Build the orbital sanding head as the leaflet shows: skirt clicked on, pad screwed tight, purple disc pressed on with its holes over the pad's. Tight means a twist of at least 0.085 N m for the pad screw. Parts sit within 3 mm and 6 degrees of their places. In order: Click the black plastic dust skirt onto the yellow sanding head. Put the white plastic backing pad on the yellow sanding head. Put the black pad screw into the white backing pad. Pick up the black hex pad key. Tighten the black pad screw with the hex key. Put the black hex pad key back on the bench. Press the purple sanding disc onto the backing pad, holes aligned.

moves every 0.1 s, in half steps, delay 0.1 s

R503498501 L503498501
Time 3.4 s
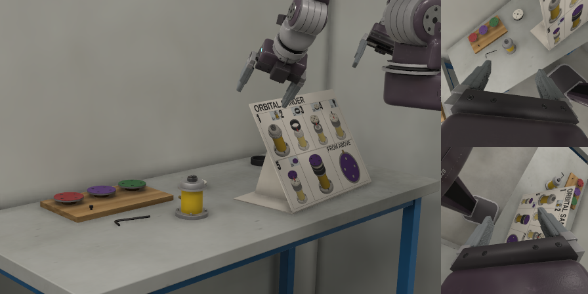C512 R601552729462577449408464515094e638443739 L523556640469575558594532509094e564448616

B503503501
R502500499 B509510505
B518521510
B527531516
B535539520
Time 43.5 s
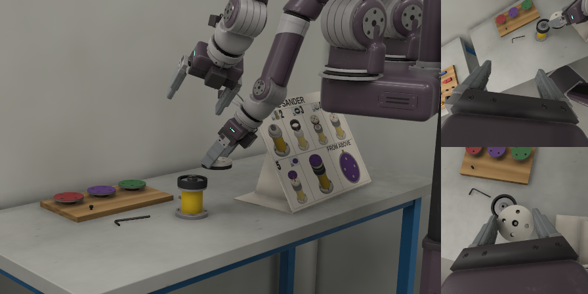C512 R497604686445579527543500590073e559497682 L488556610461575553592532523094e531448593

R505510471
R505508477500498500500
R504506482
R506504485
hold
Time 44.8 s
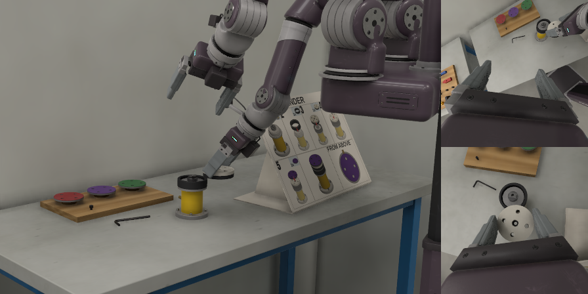C512 R498608678445579526542500591073e559500677 L487556610461575553592532523094e531448593

R504498501
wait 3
R481500513
R460500524
R450498527
R454496526499502503500
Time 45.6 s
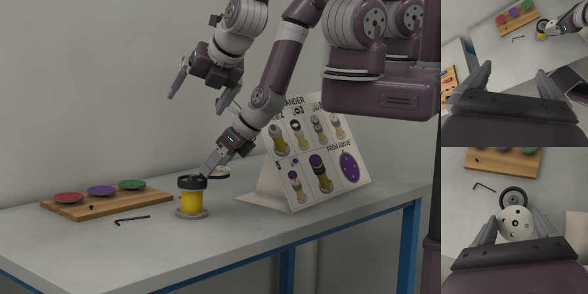C512 R494608680445579526542499591073e556501678 L488556610461575553592532523094e531448593

R463496521
R472498516
R479496511
R487498511
R492502507
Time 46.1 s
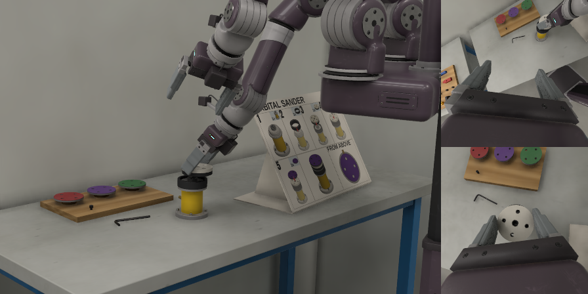C512 R484608685445579526543500590073e551504682 L487556610461575553592532523094e531448593

R495508504
R499514503
R503518501
R504512501
R504510501
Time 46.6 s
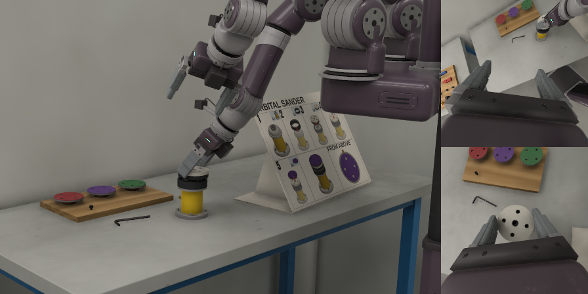C512 R483610686444579527543500590073e550506682 L487556610461575553592532523094e531448593

hold
hold
R504508501
R506506500
R506506500499496498500
R505506503501494497500
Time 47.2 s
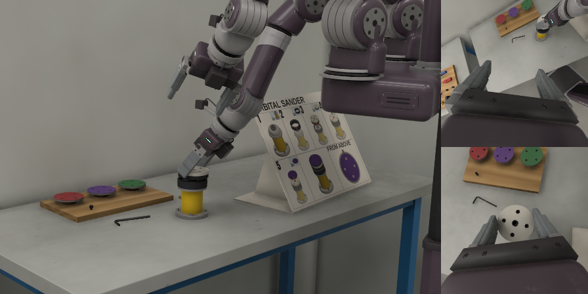C512 R483610686444578527543501590073e550507682 L488556610461575553592532523094e531448593

R504506505499502498500
R502506506499510498500
R499506504499502498500
R498506501502492499500
R499506498500498500500
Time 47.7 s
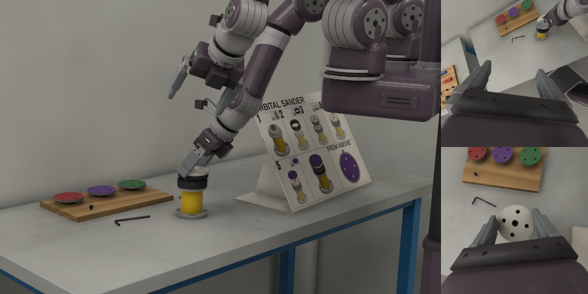C512 R483610686445579527544500590073e550506682 L488556610461575553592532523094e531448593

R502506499500508500500
R504506499500506500500
R506506498500496500500
R504508499497486499500
R504508499497484499500
